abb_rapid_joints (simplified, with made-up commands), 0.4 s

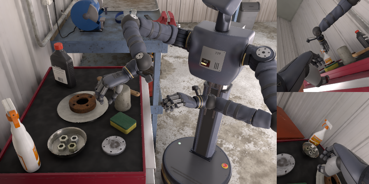R joints 117 28 -116 86 -128 75 -89, 710 -210 270, 35 -22 -91, 82 -40 41, 23, tips 15 28 124, 21 65 125, 4 66 125, -12 66 122, -28 68 109. L joints 62 35 -98 127 -45 -59 110, 475 -58 161, 65 -61 -46, -45 19 -87, 41, tips 15 -19 124, 21 -75 125, 4 -75 125, -12 -75 122, -28 -77 109. Torso joints 747. Camera 1272 364 877, -66 -48 -58, -59 81 0
T_ROB_R: MoveAbsJ [116.9,28.1,-116.1,86.3,-127.7,75.3,-89.0], v10, fine, tool0;
T_ROB_R: g_MoveTo 22.6;
T_ROB_R: Set_thumb [14.9,27.8,124.2];
T_ROB_R: Set_index [21.0,65.3,125.2];
T_ROB_R: Set_middle [4.1,65.6,125.4];
T_ROB_R: Set_ring [-12.5,66.3,121.8];
T_ROB_R: Set_little [-27.6,68.2,109.0];
T_ROB_L: MoveAbsJ [62.5,35.3,-97.6,126.8,-45.4,-58.6,109.8], v10, fine, tool0;
T_ROB_L: g_MoveTo 41.1;
T_ROB_L: Set_thumb [14.8,-19.0,124.2];
T_ROB_L: Set_index [21.0,-74.6,125.2];
T_ROB_L: Set_middle [4.1,-75.4,124.8];
T_ROB_L: Set_ring [-12.4,-75.1,121.7];
T_ROB_L: Set_little [-27.6,-77.3,108.9];
Set_torso [747.3];

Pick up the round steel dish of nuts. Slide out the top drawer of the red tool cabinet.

T_ROB_R: MoveAbsJ [106.6,16.4,-118.6,64.4,-134.4,70.5,-84.2], v300, fine, tool0;
T_ROB_R: Set_thumb [15.0,28.0,124.2];
T_ROB_R: Set_index [21.0,65.0,125.7];
T_ROB_R: Set_middle [4.1,65.5,125.5];
T_ROB_R: Set_ring [-12.5,65.7,121.8];
T_ROB_R: Set_little [-27.6,67.7,109.1];
T_ROB_L: MoveAbsJ [53.1,29.9,-102.6,109.9,-83.9,-58.0,132.5], v200, fine, tool0;
T_ROB_L: Set_thumb [14.7,-19.3,124.2];
T_ROB_L: Set_index [20.9,-75.0,125.1];
T_ROB_L: Set_ring [-12.4,-75.0,121.6];
T_ROB_L: Set_little [-27.5,-77.2,108.9];
